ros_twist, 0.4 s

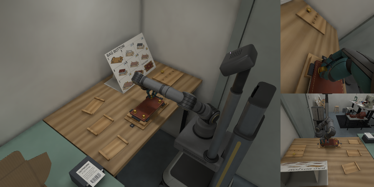R 427 99 56, 0 0 -100, -41 -91 0, 9, tips 11 28 105, 20 50 106, 5 50 105. Base. Camera -179 1008 1006, 46 -60 -65, -79 -62 1

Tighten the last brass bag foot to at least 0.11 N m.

twist: {linear: {x: -0.001, y: 0.000, z: 0.000}, angular: {x: 0.00, y: 0.00, z: 0.02}}
gripper: {position: 0.000}
thumb: {thumb_x: 0.000, thumb_y: -0.006, thumb_z: 0.001}
index: {index_x: -0.001, index_y: 0.003, index_z: -0.001}
middle: {middle_x: 0.000, middle_y: 0.000, middle_z: 0.000}
cmd_vel: {linear: {x: 0.000, y: 0.000}, angular: {z: 0.000}}
